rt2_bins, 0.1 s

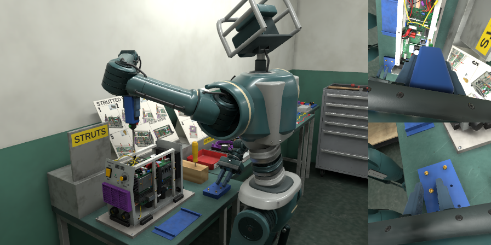R 234 -98 848, 6 76 -64, 100 -8 0, 24. L 465 198 1200, 0 -1 -100, 100 2 0, 44. Base. Camera -421 1026 1480, 59 -77 -26, -80 -60 -2

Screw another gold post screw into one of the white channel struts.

0 129 128 127 128 128 128 200 129 128 127 128 128 128 176 128 128 128
